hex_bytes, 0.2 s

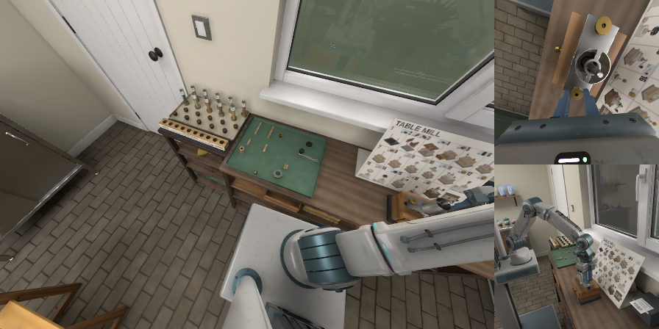R 769 613 151, 0 100 0, -3 0 100, 25. Base. Camera 755, 0 87 50, 100 0 0

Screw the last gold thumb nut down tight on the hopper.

8057FD820800800800DD7800800800
